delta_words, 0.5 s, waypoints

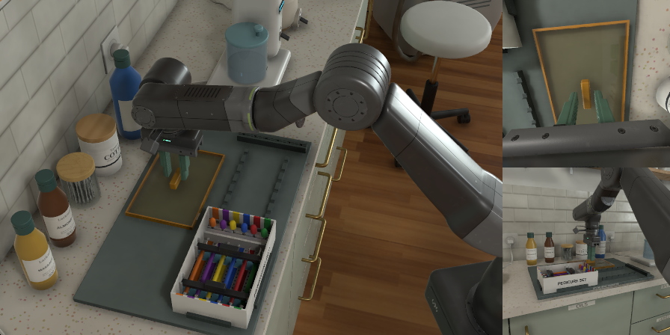R -152 953 954, 0 100 0, -96 0 27, 26. Base. Camera 1007, 0 70 71, 100 0 0

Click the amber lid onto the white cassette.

R down 18
